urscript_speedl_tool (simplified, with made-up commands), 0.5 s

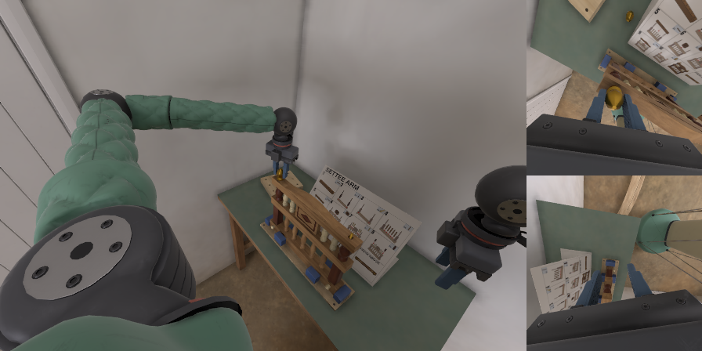R 364 425 228, 0 100 0, -55 0 -84, 46. L 64 502 659, 0 100 0, 80 0 -60, 30. Base. Camera 839, 0 62 79, 100 0 0

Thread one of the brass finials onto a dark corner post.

right: speedl(in_tool([0.000, 0.000, 0.000, 0.00, 0.00, 0.00]), a=5)
right: rq_move(149)
left: speedl(in_tool([-0.002, 0.000, -0.001, 0.00, 0.00, 0.99]), a=5)
left: rq_move(254)
set_base([0.000, 0.000, 0.000])
